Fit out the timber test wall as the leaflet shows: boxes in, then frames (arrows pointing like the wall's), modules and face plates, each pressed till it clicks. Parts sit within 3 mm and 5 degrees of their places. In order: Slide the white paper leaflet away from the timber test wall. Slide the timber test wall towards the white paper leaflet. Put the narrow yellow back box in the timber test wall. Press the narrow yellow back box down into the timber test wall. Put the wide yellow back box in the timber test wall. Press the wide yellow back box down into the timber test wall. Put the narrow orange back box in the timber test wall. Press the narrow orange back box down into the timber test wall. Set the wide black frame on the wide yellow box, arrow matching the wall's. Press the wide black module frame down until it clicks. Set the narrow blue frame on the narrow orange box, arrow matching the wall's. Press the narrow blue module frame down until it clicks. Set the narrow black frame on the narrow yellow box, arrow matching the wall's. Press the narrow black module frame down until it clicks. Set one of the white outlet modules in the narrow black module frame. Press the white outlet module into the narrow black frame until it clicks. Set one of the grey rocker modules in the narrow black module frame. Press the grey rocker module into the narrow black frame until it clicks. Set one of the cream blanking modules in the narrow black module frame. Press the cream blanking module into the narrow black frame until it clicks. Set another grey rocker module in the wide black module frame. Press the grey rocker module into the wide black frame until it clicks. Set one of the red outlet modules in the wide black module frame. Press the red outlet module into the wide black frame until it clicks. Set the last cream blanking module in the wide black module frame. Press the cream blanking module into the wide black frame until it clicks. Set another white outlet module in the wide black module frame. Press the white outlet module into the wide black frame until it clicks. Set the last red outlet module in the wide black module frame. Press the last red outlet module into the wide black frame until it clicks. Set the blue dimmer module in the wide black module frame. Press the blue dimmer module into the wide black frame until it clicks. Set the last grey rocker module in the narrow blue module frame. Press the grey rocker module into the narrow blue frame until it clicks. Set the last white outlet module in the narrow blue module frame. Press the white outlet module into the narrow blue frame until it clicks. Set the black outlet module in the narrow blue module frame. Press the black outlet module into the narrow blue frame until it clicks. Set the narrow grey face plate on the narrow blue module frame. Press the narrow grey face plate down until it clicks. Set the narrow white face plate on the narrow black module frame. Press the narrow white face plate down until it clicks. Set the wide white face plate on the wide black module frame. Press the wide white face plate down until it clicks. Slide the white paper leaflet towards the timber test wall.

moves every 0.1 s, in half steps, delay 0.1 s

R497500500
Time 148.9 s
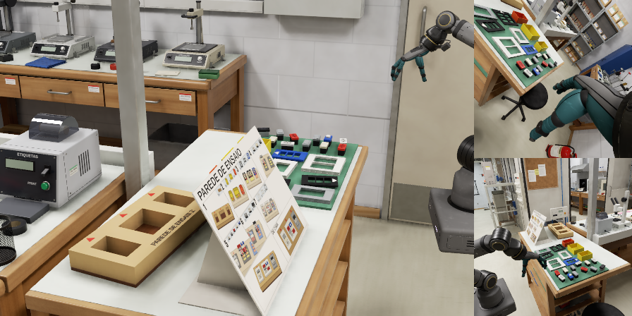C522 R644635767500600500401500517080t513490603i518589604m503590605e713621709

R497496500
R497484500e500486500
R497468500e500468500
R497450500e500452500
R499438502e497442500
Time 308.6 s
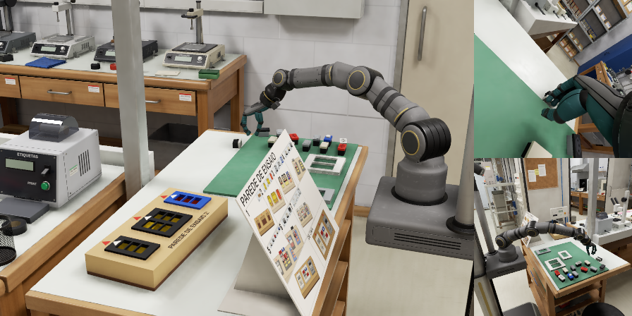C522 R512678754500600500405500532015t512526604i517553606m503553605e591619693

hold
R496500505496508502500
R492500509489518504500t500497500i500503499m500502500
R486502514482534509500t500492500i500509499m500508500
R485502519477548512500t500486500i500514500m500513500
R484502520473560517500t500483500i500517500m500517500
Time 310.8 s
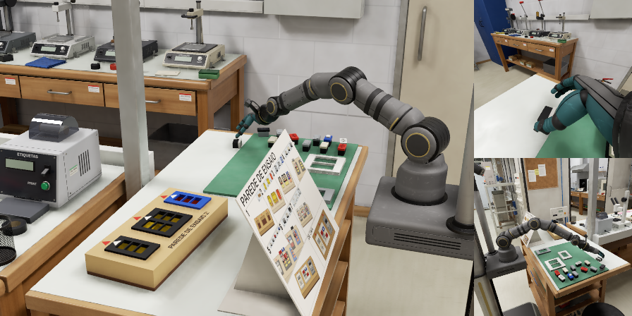C522 R500681764432573507510500599062t512501604i517577605m503577605e576617678

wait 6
R502500501
hold
hold
R500500500
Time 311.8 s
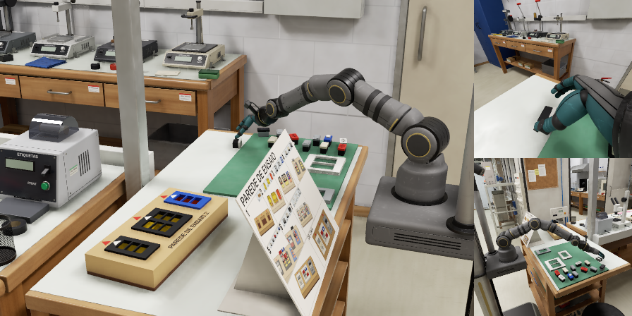C522 R500682765431572508512500599062t512501604i517577605m503577605e575618678

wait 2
R498508499500502500500t501503500i500497500m500499500
R497516500t501508500i500494500m500497500
R494528501t500503500i500498500m500499500
R494532501t500499500m500499500
R494534501t500498500
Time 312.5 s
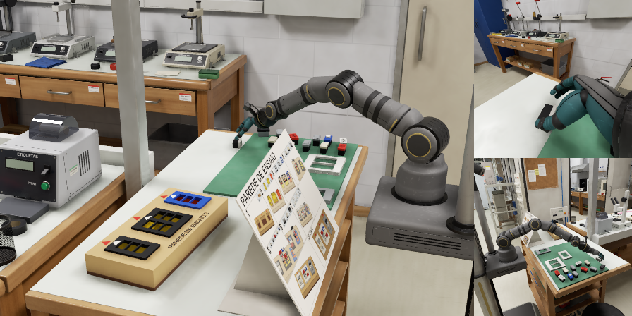C522 R500685765431572509513500599055t513506604i517573605m503575605e574620678

R496532499
R496526499
R496518499
R497510500
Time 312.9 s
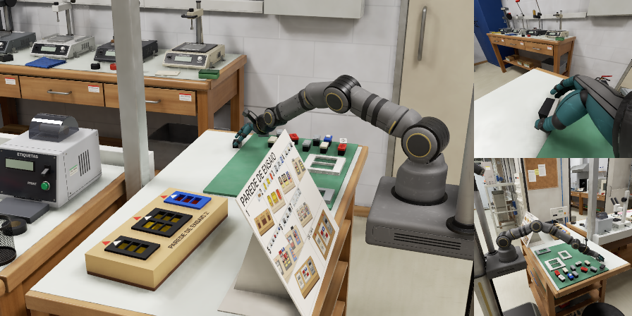C522 R499690765431572509513500599057t513505604i517574605m503575605e573624678

hold
hold
Rt500503500i500497500m500497500
Rt500509500i500491500m500492500
Rt500512500i500487500m500488500
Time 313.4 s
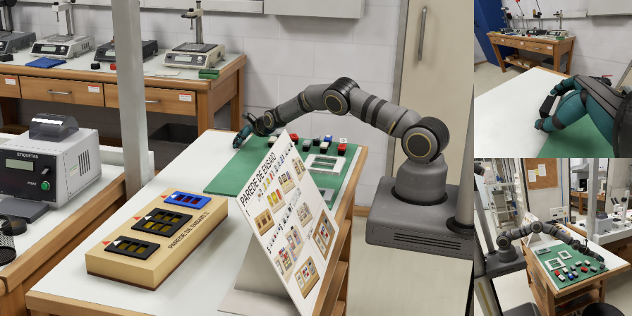C522 R499691765431572509513500599056t513505604i517573605m504574605e573624679

Rt500512500i500489500m500488500
Rt500503500i500498500m500499500
Rt500507499i500497499m500500499
R500498500t500508498i500495499
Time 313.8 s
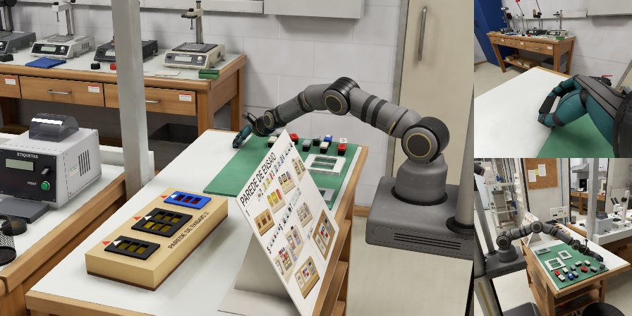C522 R499691765431572509513500599036t513515605i517563605m504563605e573624679

R500494500t500509499i500493499m500497500
R502490501t501508499i500493499
R503480500m500496500
R506470499i500493499
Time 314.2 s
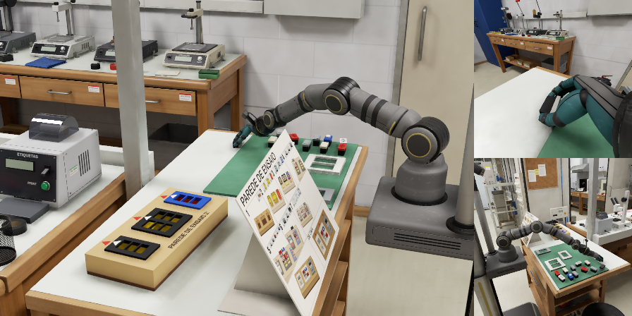C522 R499690765431572509513500599034t512516604i518563605m504564605e573624678

R507460498
R507454498
R505458497
R504464498
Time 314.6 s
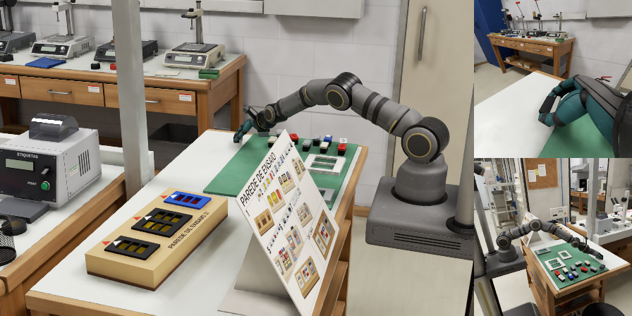C522 R500684764431572509513500599034t513516604i518562605m504563605e574619677

R503476500
hold
hold
hold
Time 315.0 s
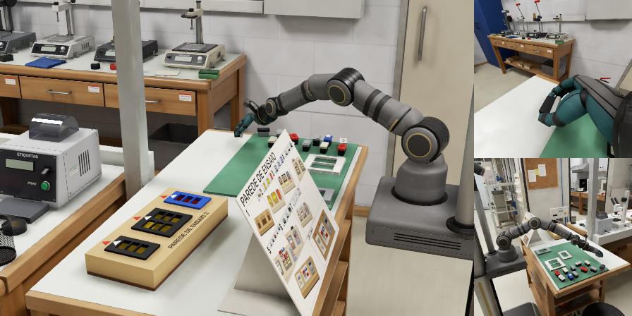C522 R500680764431572509513500599034t513516604i518562605m504563605e575617677

R505498488497496487500
R510498475497488475500
R516496459495478455500
R518496450497472441500
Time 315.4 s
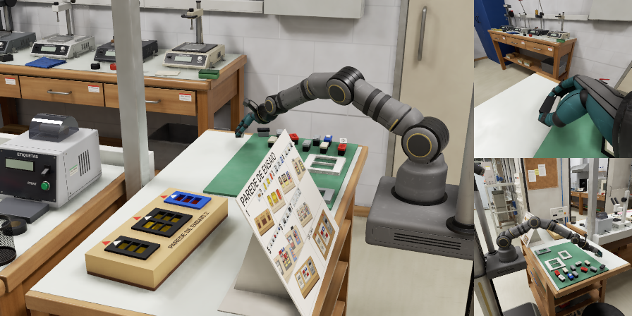C522 R501680761439579505508500600034t513516604i518562605m504563605e574615675

R519494448500466428500t501510498
R516496449504464423500t501511498i500492499
R515498450508464421500t501513498i500491499m500497499
R514500452511464421500m500496499
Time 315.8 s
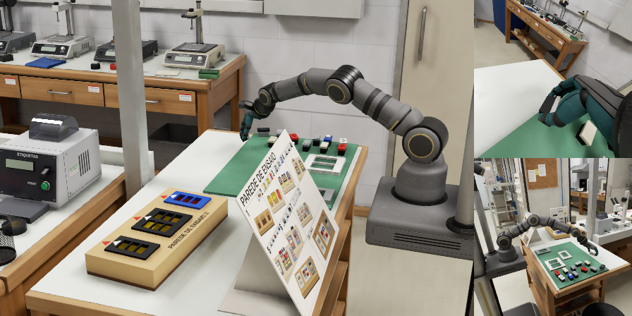C522 R505681752475597497488500599033t513516604i518562605m504563605e572614671

R512500453515464422500i499491498
R512500453519464423500t501513497
R512502450524464424500
R515504447528464425500
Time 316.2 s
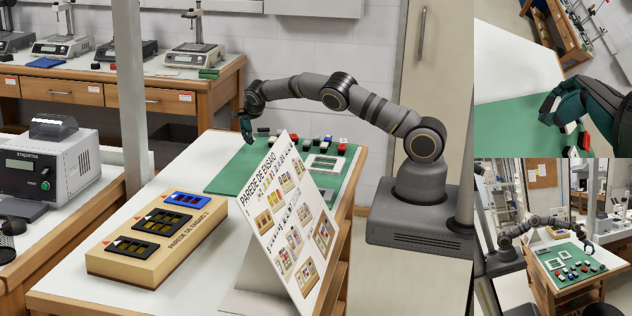C522 R509681745518598506468501595033t513516604i517562605m504563605e567618666

R517506441531464427500
R518508440533464431500
R520514441531468440500
R519522448526474452500
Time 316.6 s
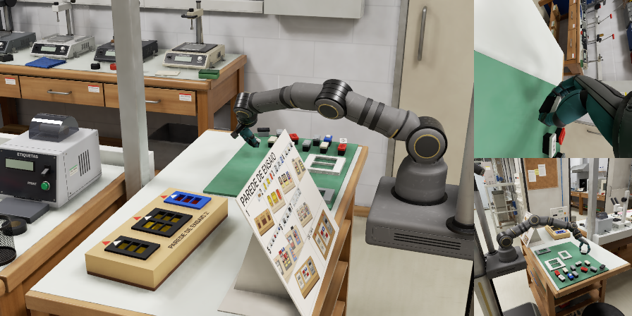C522 R512681737548584525452501588033t513516604i517562605m504563605e564620657

R515528463518484468500t501511498i500492498m500497499
R509530479511492483500t500508499i500494499m500498499
R504526493505496494500
R503520497
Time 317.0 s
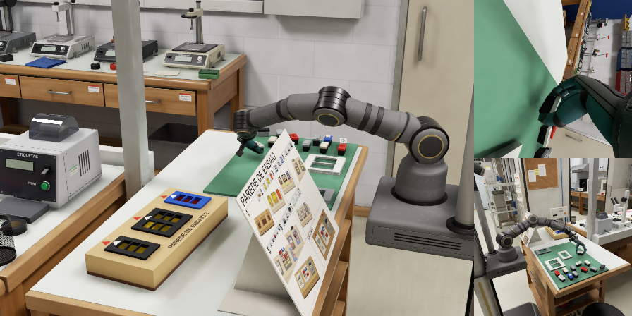C522 R514685732559571539444501583034t513516604i517562605m504563605e561622648

hold
R502504501
hold
hold
hold
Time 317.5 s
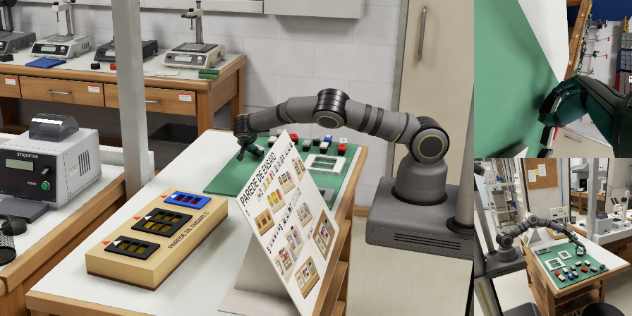C522 R515687732559571539444501583034t513516604i517562605m504563605e561623647

R500504500
R500508500499500502500
R500510500499500504500
R502510501
R502508501
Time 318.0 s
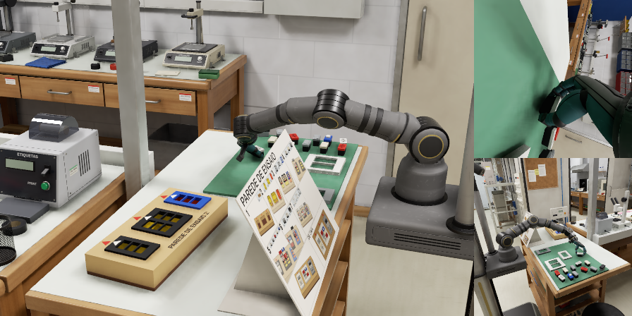C522 R514688732558571539444501583034t513516604i517562605m504563605e560623647

R502506501t501507499i500495499m500498500
Rt500502500i500498500m500499500
Rt500499500i500501500m500501500
Rt500499500i500502500m500502500
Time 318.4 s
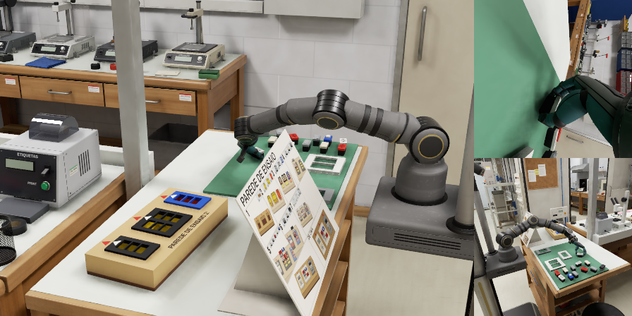C522 R515689732557572539444500583035t513515605i517562605m504563605e560624647

Rt500499500i500503500m500503500
Rt500498500i500503500m500503500
Rt500494500i500507500m500506500
Rt500489500i501515500m500510500
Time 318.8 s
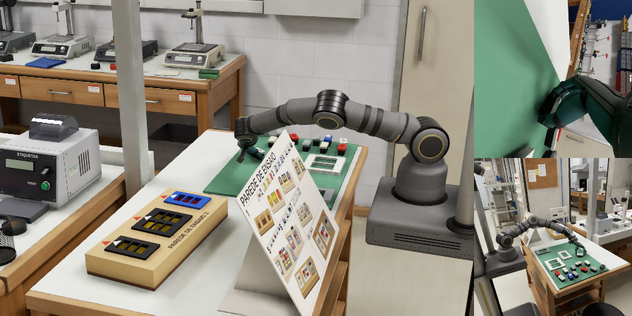C522 R515689732557572539444500583039t513513605i517563605m504566605e560624647

Rt500491500i501516500m500508500
Ri501514499
Ri501508499
hold
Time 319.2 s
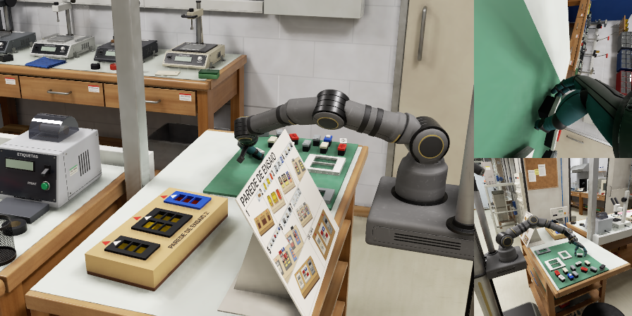C522 R515689732557572539444500583061t512503605i517580605m503575605e560624647

Ri501501500
R500492500i501499501
R500482500i501498501
R500466500i501497501
R502454501i500495500
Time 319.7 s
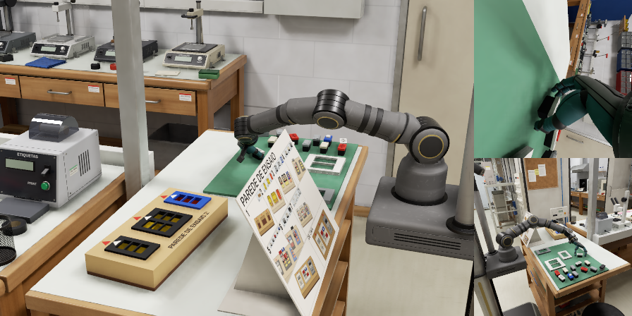C522 R515688732558572539444500583062t513503605i518580605m503575605e561623647

R500448503i499496500
R500452503
R499466502
hold
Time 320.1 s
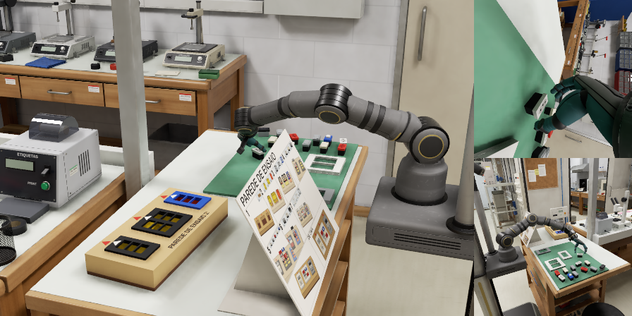C522 R515681732557572539443500582060t513503605i518576605m503575605e562619646

hold
hold
hold
R503492500496490505500
R504486501492478509500t500502500i500497500m500497500
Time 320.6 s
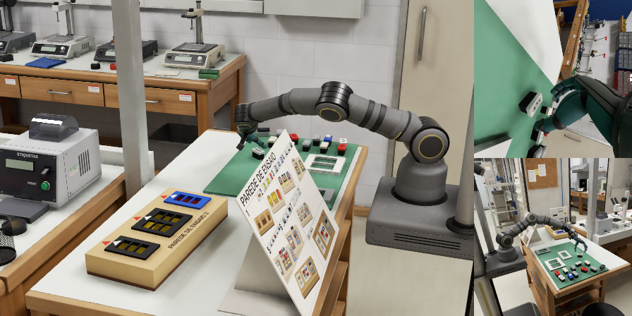C522 R514679732557572539444500583060t513503605i518576605m503575605e562618646

R507486501487460515500t500508500i500492500m500492500
R510490500481446520500t500511500i500488500m500489500
R511498499475434521500t500510500i500495500m500495500
R511500499469428522500t500503500i500495500m500495500
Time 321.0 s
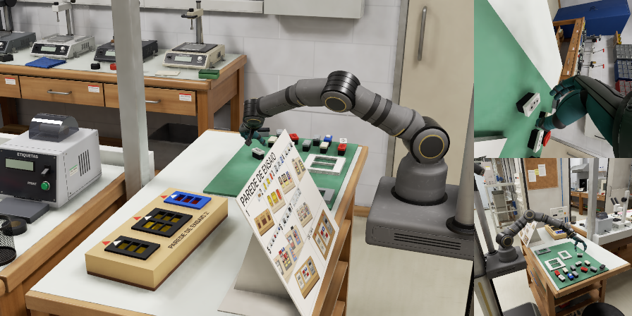C522 R515678732542579544427501568043t513511605i518567605m503567605e569605646

R510500500469430519500t500503500
R506498502470434514500i500496500m500498500
R505494504471438513500i500499500e612466638
R503492505472440508500
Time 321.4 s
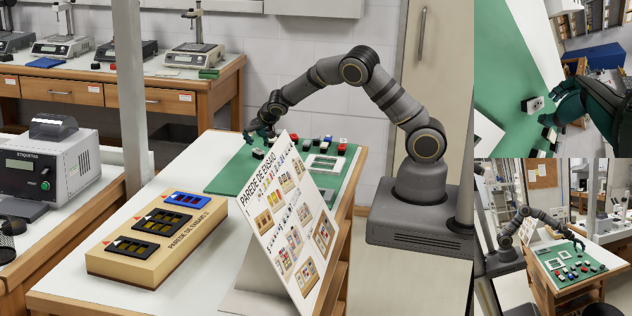C522 R516679731518589541407502536036t513514605i518563605m503564605e585594663

R503490505471440507500e607516634
R502490507468436505500e599544632
R502492507463430504500e579570624
R502492510459424500500
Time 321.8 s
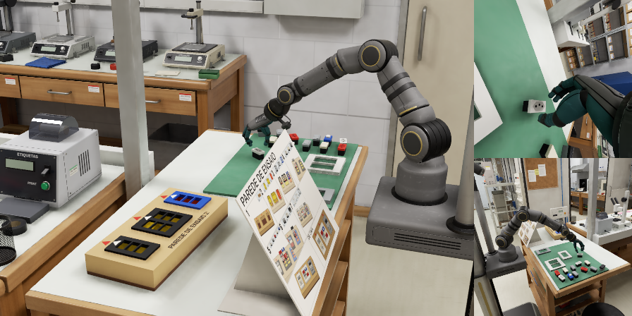C522 R516679731503595530400503502036t513515605i518564605m503564605e600599683

R501494511458422497500
R502498510464428494500
R504502508471440492500
R505504504478456492500
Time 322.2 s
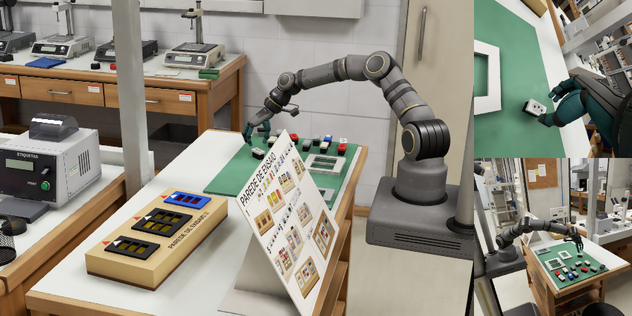C522 R515678732497599512406501465036t513515605i518564605m503564605e602611694

R503506503485470493500
R502506501489480494500
R502506501494488495500
hold
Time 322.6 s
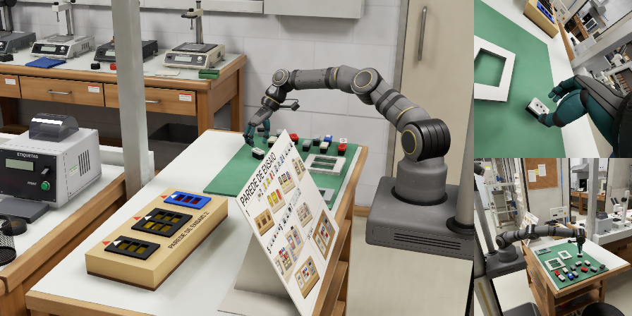C522 R516679732499600501416500445036t513515605i518564605m503564605e593625696

hold
hold
hold
R498508499500498500500
R498516499502498501500
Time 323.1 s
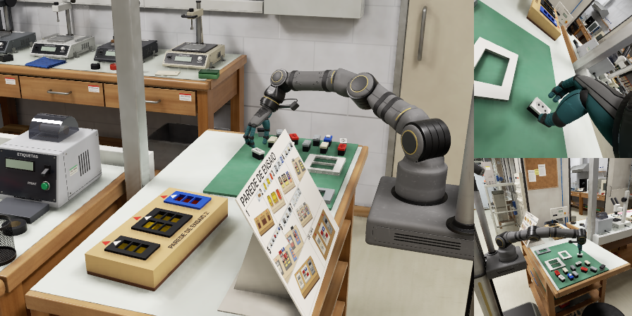C522 R516679732500600500417500444036t513515605i518564605m503564605e593626696

R498526499
R498530499
R500526500
R500520500t500503500i500497500m500498500
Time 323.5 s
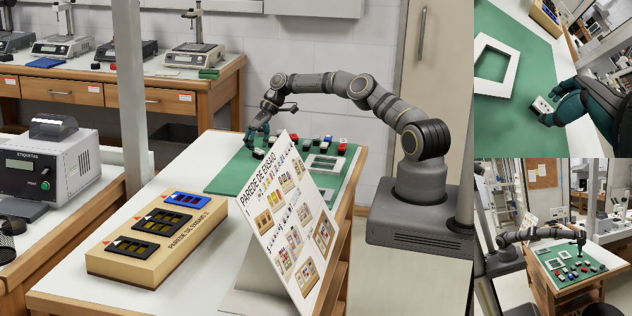C522 R516683732500600500418500443036t513515605i518564605m503564605e593627697

R500514500t500509500i500491500m500492500
Rt500502500i500499500m500499501
Rt500506499i500496499m500498500
Rt500504500i500495500m500497500
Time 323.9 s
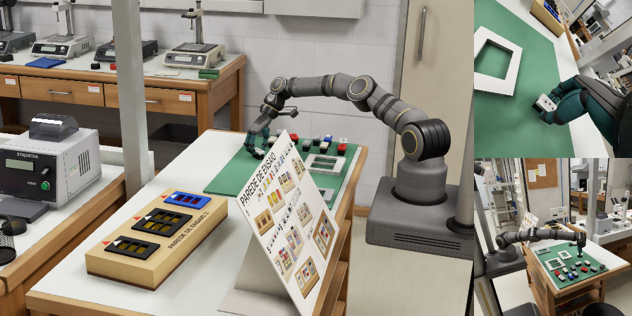C522 R516686732500600500418500443026t513520605i518558606m504559605e593628697

Ri500495500m500494500
R500500500t500504500i500496500m500495500
Rt500502499i500498499m500500499
Rt501507498i500496499m500500499
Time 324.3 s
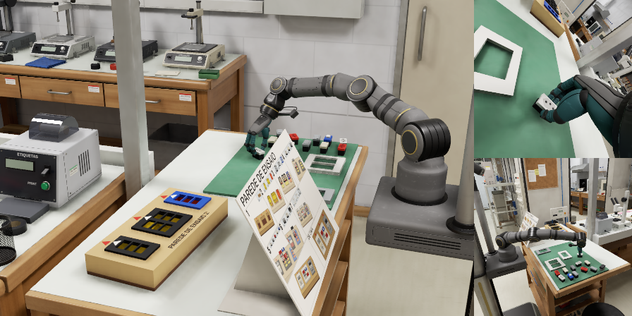C522 R516686732500600500418500443021t513522605i518556606m503556606e593628697

Rt501511497i500494498m500499499
R500498500i500493498m500497499
R500492500i500492498
R500486500
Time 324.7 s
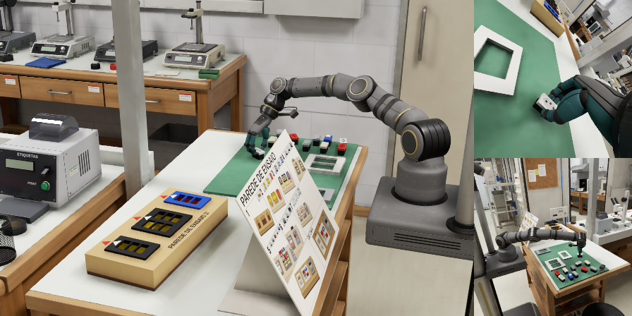C522 R516686732500600500418500443019t513524604i518555605m503556605e593628697

R500478500
R501476498i499493498
R501480498
hold
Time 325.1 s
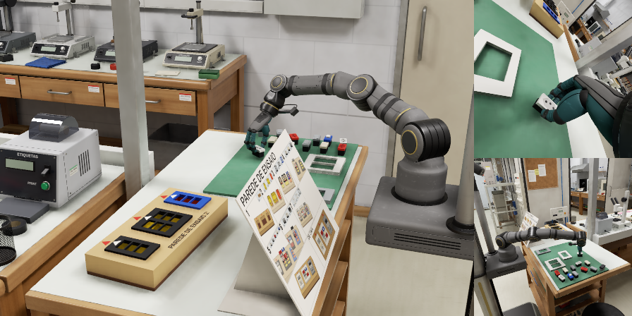C522 R516683732500600500418500443019t513524604i518555605m503556605e593627697

hold
hold
hold
B500502500
B500510500
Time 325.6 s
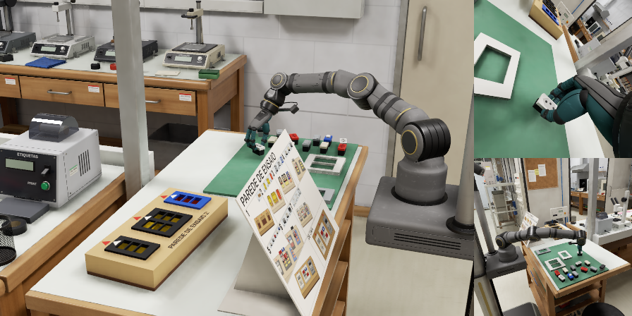C522 R516682732500600500418500443019t513524604i518555605m503556605e593626696

B500522500
B500536500
B501547500
R498498496 B501556500
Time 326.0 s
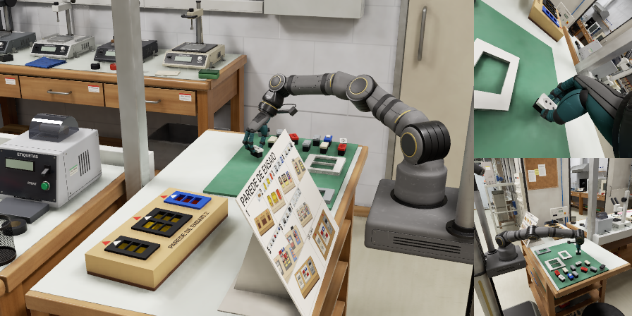C522 R514682725500600500418500443019t513524604i518555605m503556605e590626689

B501563500
B500569500
B501572500
B501572501
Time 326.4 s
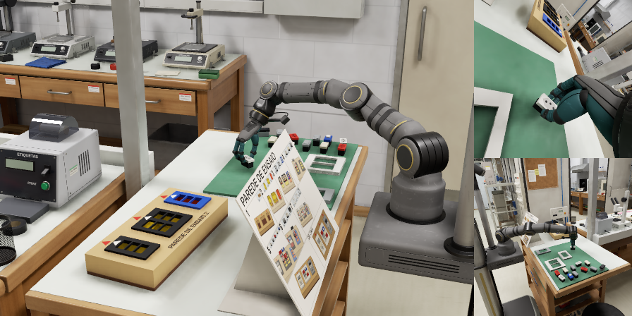C522 R505682703500600500418500443019t513524604i518555605m503556605e582626667

B501570501
B500565500
B501558500
B501549500
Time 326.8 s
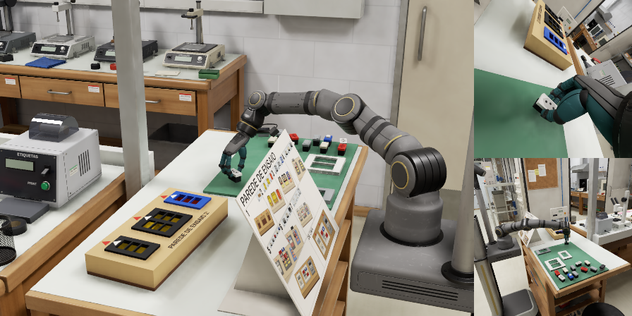C522 R495682673500600501418500443019t513524604i518555605m503556605e571626636

B501539500
B500527500
B500514500
hold
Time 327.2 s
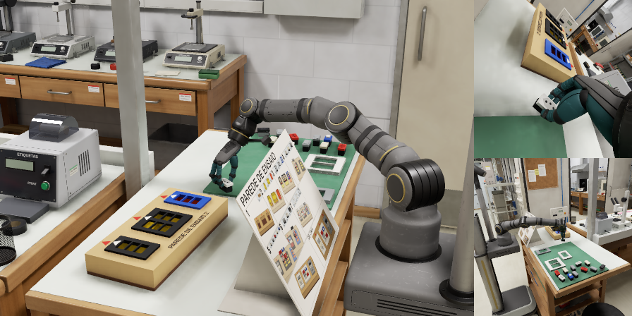C522 R490682660500600501418500443019t513524604i518555605m503556605e567626625

hold
hold
hold
R493486484500502500500
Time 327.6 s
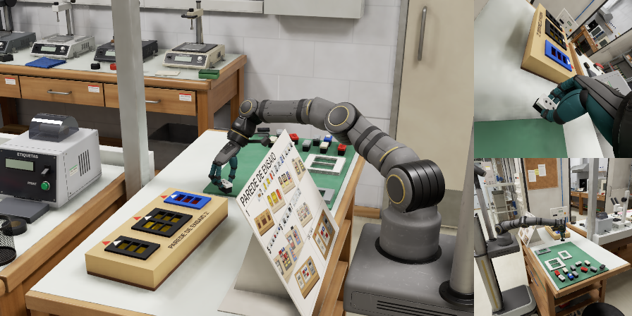C522 R490682660500600500418500443019t513524604i518555605m503556605e567626624

R484472466500506500500
R469448436500514500500
R458434409500520500500
R446432383498530499500
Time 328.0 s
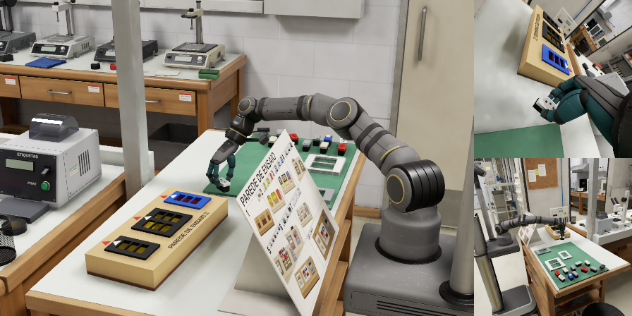C522 R488678656500600500416500446019t513524604i518555605m503556605e568621623

R438442367498536499500
R433464355497544500500
R431482351497550500500
R431494348497554500500
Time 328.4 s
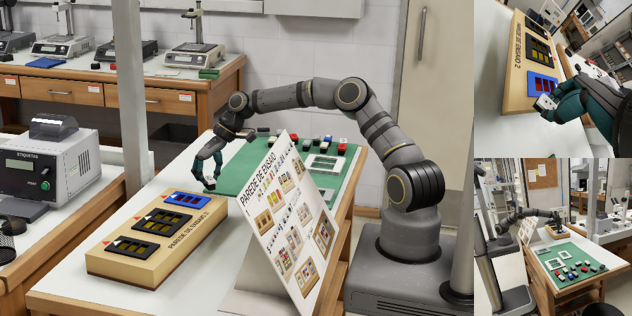C522 R478669636501600500408501462019t513524604i518555605m503556605e569606615

R429498349497556500500
R428498348499558502500
R429498349499558502500
R429498346499556502500
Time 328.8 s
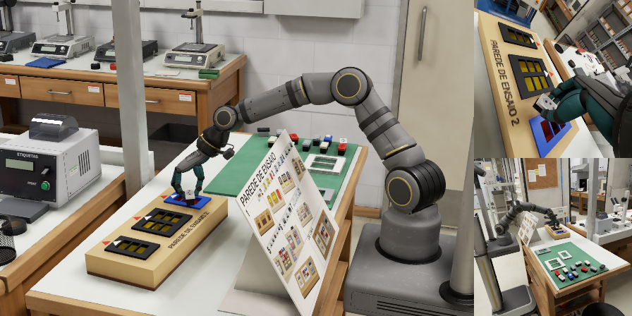C522 R465669609501600498400501496019t513524604i518555605m503556605e561594595

R428496348499554502500
R428496348499550502500
R431498353499546502500
R439500370499538502500
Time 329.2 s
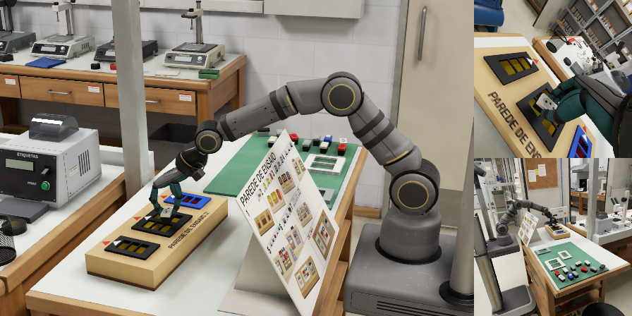C522 R455668587500600497403501522019t513524604i518555605m503556605e554594579

R449502391502528501500
R462504423502520501500
R475508449
R487512471500506500500
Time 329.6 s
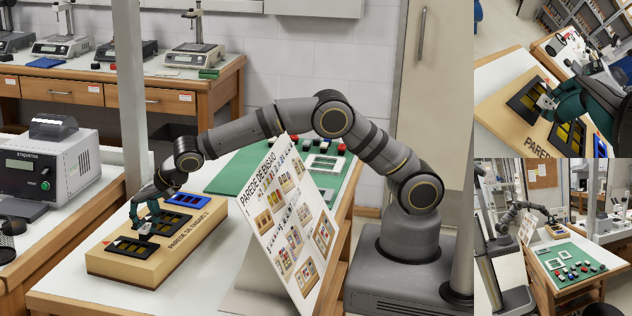C522 R445669568500600497408501539019t513524604i518555605m503556605e547601564

R493510486
hold
R498502499
hold
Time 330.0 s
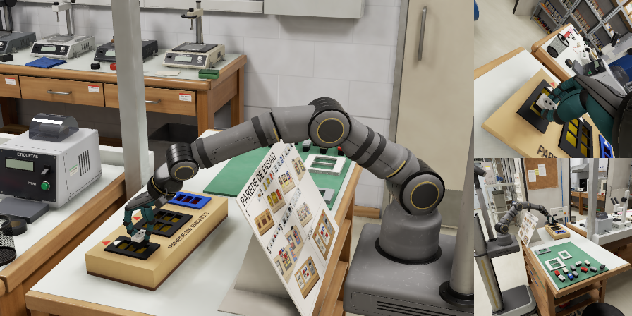C522 R443670564500600497409501542019t513524604i518555605m503556605e545604562

hold
hold
R501504506500502500500
R502506507
R502510507
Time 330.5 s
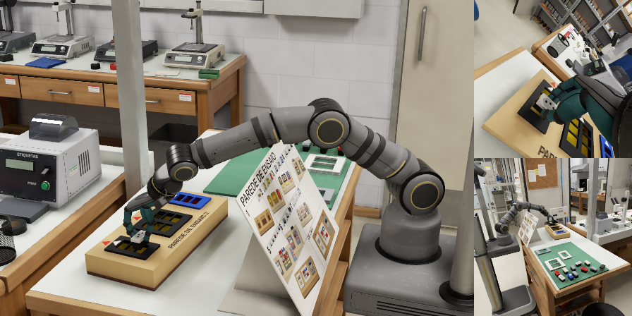C522 R443671564500600497409501542019t513524604i518555605m503556605e544604562

R502508504t501510497i500492498m500498500
R500508503
R500508503
R500508503
